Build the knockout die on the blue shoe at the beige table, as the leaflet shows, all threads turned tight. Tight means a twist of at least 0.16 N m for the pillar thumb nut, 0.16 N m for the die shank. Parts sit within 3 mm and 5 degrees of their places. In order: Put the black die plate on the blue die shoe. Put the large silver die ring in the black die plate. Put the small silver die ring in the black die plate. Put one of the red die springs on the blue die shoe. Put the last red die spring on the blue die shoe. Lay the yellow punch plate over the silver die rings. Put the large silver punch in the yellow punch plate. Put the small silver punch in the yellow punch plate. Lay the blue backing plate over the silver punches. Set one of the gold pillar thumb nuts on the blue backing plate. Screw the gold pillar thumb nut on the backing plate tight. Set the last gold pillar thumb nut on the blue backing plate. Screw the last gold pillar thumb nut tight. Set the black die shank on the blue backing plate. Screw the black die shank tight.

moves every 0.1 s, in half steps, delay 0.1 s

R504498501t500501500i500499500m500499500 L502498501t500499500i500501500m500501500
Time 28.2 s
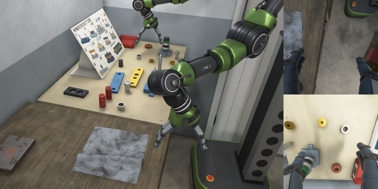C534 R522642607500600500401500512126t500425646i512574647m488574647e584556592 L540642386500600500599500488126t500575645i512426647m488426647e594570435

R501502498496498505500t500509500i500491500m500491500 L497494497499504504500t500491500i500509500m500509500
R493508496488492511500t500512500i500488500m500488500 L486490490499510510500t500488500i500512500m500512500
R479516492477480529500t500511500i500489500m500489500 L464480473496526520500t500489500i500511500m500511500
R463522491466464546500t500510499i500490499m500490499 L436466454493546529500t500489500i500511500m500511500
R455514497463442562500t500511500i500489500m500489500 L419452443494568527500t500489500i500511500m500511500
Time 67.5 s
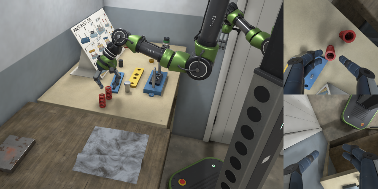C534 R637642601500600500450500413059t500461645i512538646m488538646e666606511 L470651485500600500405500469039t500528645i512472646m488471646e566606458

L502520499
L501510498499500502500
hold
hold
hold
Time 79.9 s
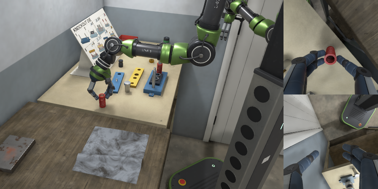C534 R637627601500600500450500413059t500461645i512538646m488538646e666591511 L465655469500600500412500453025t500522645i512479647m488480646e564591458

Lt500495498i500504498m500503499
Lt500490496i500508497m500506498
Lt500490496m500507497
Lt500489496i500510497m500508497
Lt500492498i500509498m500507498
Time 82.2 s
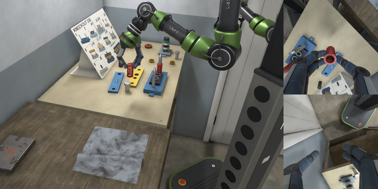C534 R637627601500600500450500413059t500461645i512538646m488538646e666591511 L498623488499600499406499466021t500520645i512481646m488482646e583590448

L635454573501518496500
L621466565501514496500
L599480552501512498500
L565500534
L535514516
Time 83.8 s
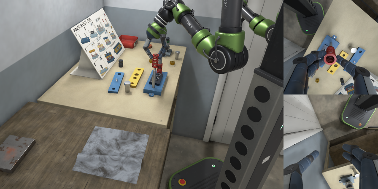C534 R637627601500600500450500413059t500461645i512538646m488538646e666591511 L524619503502600499403502477021t500520645i512481646m488482646e582588436

L503544497
L502554499
L503564497
L501572498
L501578496
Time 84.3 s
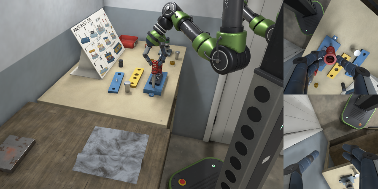C534 R637627601500600500450500413059t500461645i512538646m488538646e666591511 L524629503503600499403502477021t500520645i512481646m488482646e583587435

L501582498
L501580498
L502568499
L503552497
L503536497
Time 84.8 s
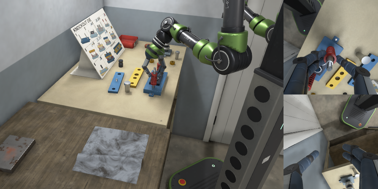C534 R637627601500600500450500413059t500461645i512538646m488538646e666591511 L524644503503600499403502477021t500520645i512481646m488482646e584587434

L501524498
hold
hold
hold
hold
Lt500493498i500508498m500506498
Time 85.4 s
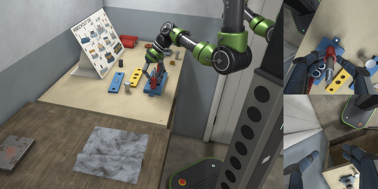C534 R637627601500600500450500413059t500461645i512538646m488538646e666591511 L524649503502600499403502477021t500520645i512481646m488482646e584587434

L501500498500498500500t500497499i500503499m500502499
Lt500501500i500499500m500499500
L501496498t500502500i500498500m500498500
L502482499t500503500i500497500m500497500
L500462500499504502500t500504500i500496500m500496500
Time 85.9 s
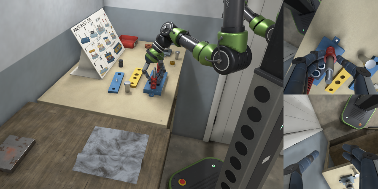C534 R637627601500600500450500413059t500461645i512538646m488538646e666591511 L524648503502600499403502476025t500522645i512478647m488480646e583587434

L490430514501510502500t500512500i500488500m500487500
L475408534501518502500t500520500i500481500m500480500
L452410569502530501500m500482500
L431432601502542501500t500511500
L414470623501550502500
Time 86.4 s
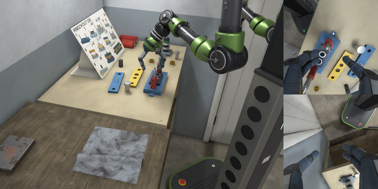C534 R637627601500600500450500413059t500461645i512538646m488538646e666591511 L520635509501600499401501487062t500541645i512461647m488462647e582588437

L410508628501554502500
L419556614501548502500
L436592592503540503500m500499500
L457612560503526503500
L476612533
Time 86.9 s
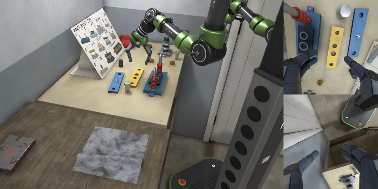C534 R637627601500600500450500413059t500461645i512538646m488538646e666591511 L504641532500600499402501518067t500543645i512458647m488459646e570591456

L492590512
L499566502502502501500
L502538499
hold
hold
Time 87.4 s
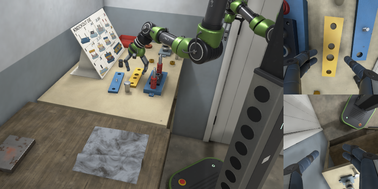C534 R637627601500600500450500413059t500461645i512538646m488538646e666591511 L502656535500600500403500523067t500543645i512458647m488458646e568591460

hold
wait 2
L501506498t500498500i500502500m500502500
L501516498t500493500i500505500m500505500
L498530499t500497500i500502500m500502500
L498540499t500493499i500506499m500506499
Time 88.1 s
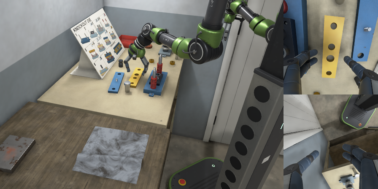C534 R637627601500600500450500413059t500461645i512538646m488538646e666591511 L502658535500600500403500523064t500541645i512460647m488460646e568591460

L501540498t500502500i500499500m500499500
L501534498i500499500m500499500
L501520498
L501510498
hold
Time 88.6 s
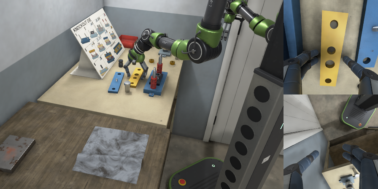C534 R637627601500600500450500413059t500461645i512538646m488538646e666591511 L502665535500600500403500523061t500540645i512461647m488461646e567591461

hold
hold
Lt500492500i500508500m500508500
Lt500488500i500512500m500512500
Lt500495500i500504500m500504500
Lt500493499i500506499m500505499
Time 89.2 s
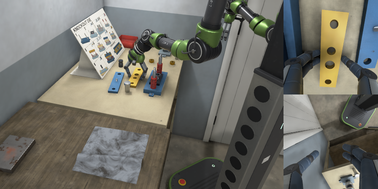C534 R637627601500600500450500413059t500461645i512538646m488538646e666591511 L502665535500600500403500523048t500533645i512468647m488468647e567591461

Lt500486496i500511497m500511497
Lt500477492i500519495m500519495
Lt500477492i500519495
Lt500476492i500520495m500520495
Lt500477493
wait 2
L501484498
L502468499
L507436496
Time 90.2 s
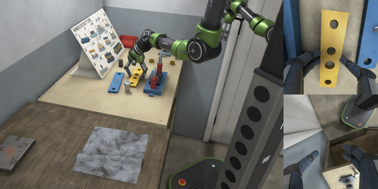C534 R637627601500600500450500413059t500461645i512538646m488538646e666591511 L502665535500600500403500523044t500530644i512469646m488469646e567591461

L514402494
L534380485
L553364474500502500500
L573368463
L588376455500504500500
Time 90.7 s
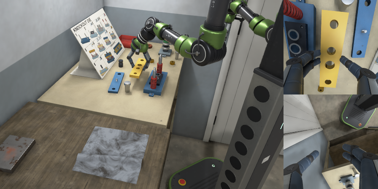C534 R637627601500600500450500413059t500461645i512538646m488538646e666591510 L507646532500600500403499523044t500530644i512469646m488469646e570591456

L601390448
L603404447
L593428452
L576454462501502498500
L549482475
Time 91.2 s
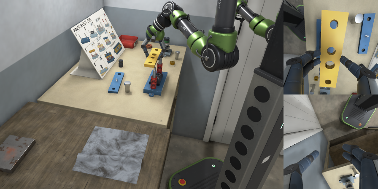C534 R637627601500600500450500413059t500461645i512538646m488538646e666591511 L525628523499600501403499524044t500530644i512469646m488469646e577590442

L525502486
L510508495
hold
L502500499
hold
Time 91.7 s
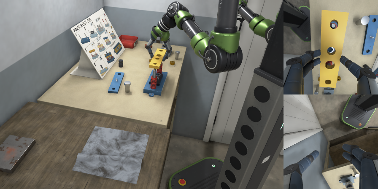C534 R637627601500600500450500413059t500461645i512538646m488538646e666591511 L529629521500600501403500525044t500530644i512469646m488469646e578589437

hold
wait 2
L501496498498500499500
L501500498496500499500
L501504498
L502506499
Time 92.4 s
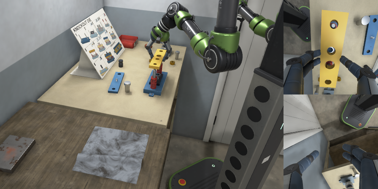C534 R637627601500600500450500413059t500461645i512538646m488538646e666591511 L529629521500600500403500525044t500530644i512469646m488469646e578589438

L502508499
L502508499
L503508497
L501508498
L501508498
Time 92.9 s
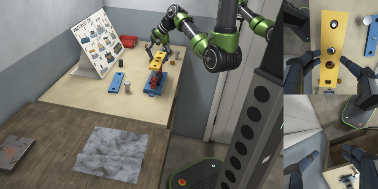C534 R637627601500600500450500413059t500461645i512538646m488538646e666591511 L529632521501600499403501525044t500530644i512469646m488469646e577589438

L501508498
L503510497
L503510497
L502508499
L501508498
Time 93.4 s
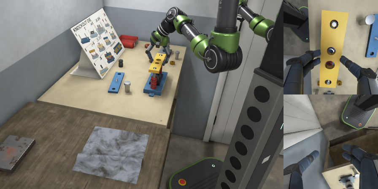C534 R637627601500600500450500413059t500461645i512538646m488538646e666591511 L529635521501600499403501525044t500530644i512469646m488469646e578589437

L501508498
L501508498
L502510499
L502508499
L502508499
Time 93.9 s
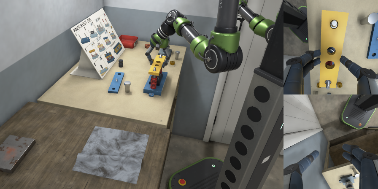C534 R637627601500600500450500413059t500461645i512538646m488538646e666591511 L529638521501600499403501525044t500530644i512469646m488469646e578589437

L501508498
L501508496
L501508496
L502508499
L502510499
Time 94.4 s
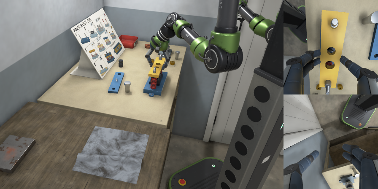C534 R637627601500600500450500413059t500461645i512538646m488538646e666591511 L529641521501600499403501525044t500530644i512469646m488469646e578589437

L501510498
L501508498
hold
hold
hold
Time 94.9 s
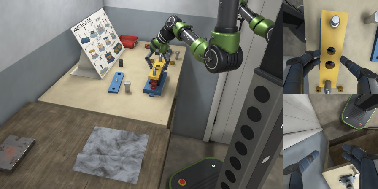C534 R637627601500600500450500413059t500461645i512538646m488538646e666591511 L529644521501600499403501525044t500530644i512469646m488469646e578588437

L502502499t500483496i500515497m500515497
Lt500494499i500505499m500505499
Lt500501500i500499500m500499500
Lt500502500i500498500m500498500
Lt500503500i500497500m500497500
Lt500503500i500496500m500496500
L501500496t500508500i500493500m500493500
hold
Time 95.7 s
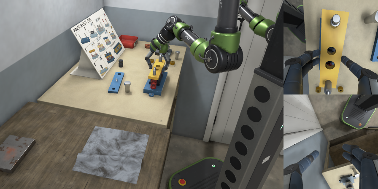C534 R637627601500600500450500413059t500461645i512538646m488538646e666591511 L529644521501600499403501525051t500534645i512466646m488466646e578589437

hold
hold
L501496498t500501501
L501482498
L497464497500498500500
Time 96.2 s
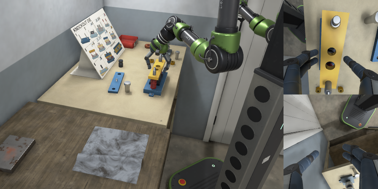C534 R637627601500600500450500413059t500461645i512538646m488538646e666591511 L529644521501600499403501525064t500541645i512460646m488460646e578588437

L483434489500496500500
L461414476500490500500
L425416457502482501500
L395436440502474501500
L370468426500470500500
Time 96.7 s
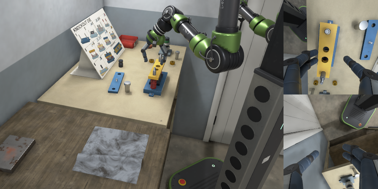C534 R637627601500600500450500413059t500461645i512538646m488538646e666591511 L522631518501600500402501519064t500541646i512460646m488460646e579589438

L360494421499468502500
L364530423499468502500
L379560429499470502500
L411584447499478502500
L444590465499486502500
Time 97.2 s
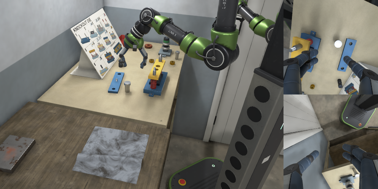C534 R637627601500600500450500413059t500461645i512538646m488538646e666591511 L497634504501600500400501499064t500541646i512460646m488460646e580590448

L474578482
L490558491
L499534496
L501518498
hold
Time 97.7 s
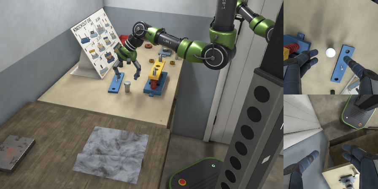C534 R637627601500600500450500413059t500461645i512538646m488538646e666591511 L492647501501600500400501494064t500541646i512460646m488460646e578590450

hold
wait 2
L502506499t500495500i500505501m500505501
L502514501
L502528501t500495500i500505500
L502536501501500502500t500495500i500505500m500505500
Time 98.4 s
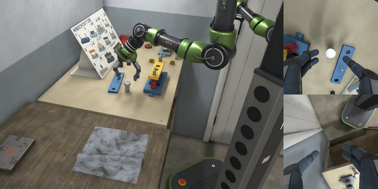C534 R637627601500600500450500413059t500461645i512538646m488538646e666591511 L492648501501600500400501495058t500538646i512463647m488463647e578590450

L500536500t500495500i500505500m500505500
L501530498t500494499i500505499m500505499
L501518498t500497500i500502500m500503500
Lt500493499i500506499m500506499
Lt500501500i500500501m500500501
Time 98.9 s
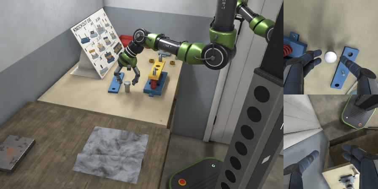C534 R637627601500600500450500413059t500461645i512538646m488538646e666591511 L492654501500600500400500495045t500531645i512469646m488469646e578590450

Lt500501500m500499500
Li500498500
hold
Lt500496500i500505499m500505500
Lt500488500i500512500m500512500
Lm500512500
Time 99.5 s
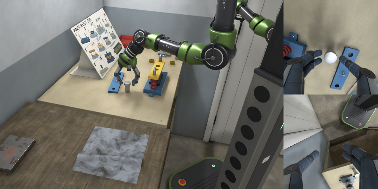C534 R637627601500600500450500413059t500461645i512538646m488538646e666591511 L492655501500600500400500495040t500529645i512472646m488472647e578590450

Lt500499500i500501500m500501500
Lt500497499i500502499m500502499
Lt500492497i500505498m500505498
Lt500487496i500510497m500510497
hold
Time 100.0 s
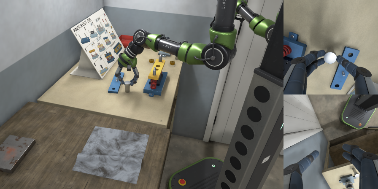C534 R637627601500600500450500413059t500461645i512538646m488538646e666591511 L492655501500600500400500495026t500522645i512478646m488479646e578590450

hold
L502484499
L504464501
L512428508500502500500
L527400516500506500500
L554386535501510498500
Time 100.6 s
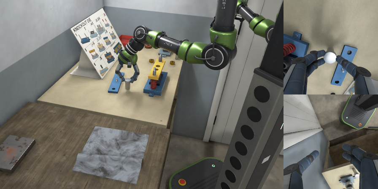C534 R637627601500600500450500413059t500461645i512538646m488538646e666591511 L492649502499600500400500495024t500521645i512479646m488479646e579590450

L583390551501516498500
L607408569501520496500
L622426580501524496500
L632442585501526496500
L632452585501526496500
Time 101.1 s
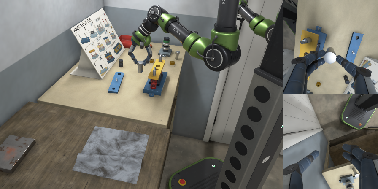C534 R637627601500600500450500413059t500461645i512538646m488538646e666591511 L510630513500600501400500507024t500521645i512479646m488480646e580590445

L618468574501524496500
L597484560501518496500
L563502539501512496500
L536514521
L515516506
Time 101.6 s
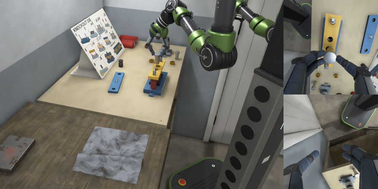C534 R637627601500600500450500413059t500461645i512538646m488538646e666591511 L529626526502600501402501520024t500521645i512479646m488480646e575590443

hold
L502504499
hold
hold
hold
L502500501493500502500
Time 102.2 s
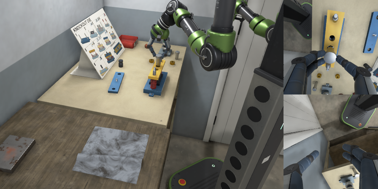C534 R637627601500600500450500413059t500461645i512538646m488538646e666591511 L530628526503600501402502520024t500521645i512479646m488480646e575590443

L503504505482500505500
L504506507477500506500
L504506507
L503506505
L503506503
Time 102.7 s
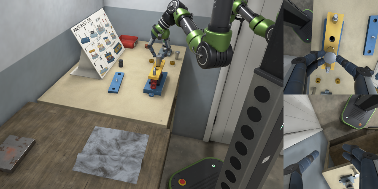C534 R637627601500600500450500413059t500461645i512538646m488538646e666591511 L530629527500600491402502520024t500521645i512479646m488480646e573590448

L502508499502500501500
L500508494509500498500
L499510489513500498500
L498510487516500496500
L499510489515500498500
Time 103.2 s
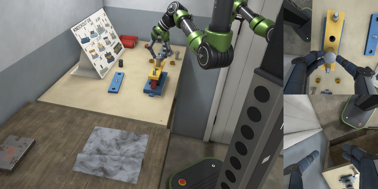C534 R637627601500600500450500413059t500461645i512538646m488538646e666591511 L530631527501600495402502520024t500521645i512479646m488480646e573590446

L500510492
L501510496
L501512496
L501512498
L501512498
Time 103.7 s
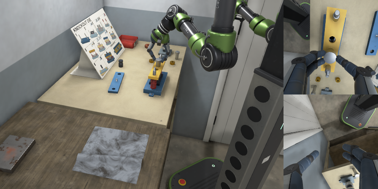C534 R637627601500600500450500413059t500461645i512538646m488538646e666591511 L530634526501600500402501520024t500521645i512479646m488480646e575590442

L501512498
L501512498
L501514498
L501512498
L501512498
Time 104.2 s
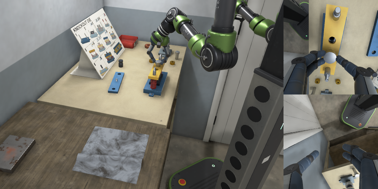C534 R637627601500600500450500413059t500461645i512538646m488538646e666591511 L530637526501600500402501520024t500521645i512479646m488480646e575590442

L502512499
L502512499
L502512499
L501512498
hold
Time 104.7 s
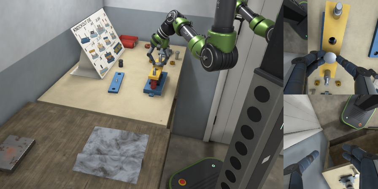C534 R637627601500600500450500413059t500461645i512538646m488538646e666591511 L530640526501600500402501520024t500521645i512479646m488480646e575589441

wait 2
Lt500492498
L501502498500498500500t500496499i500504499m500504499
Lt500501500i500499500m500499500
L501500498t500502500i500498500m500498500
L502486499501500498500t500503500i500497500m500497500
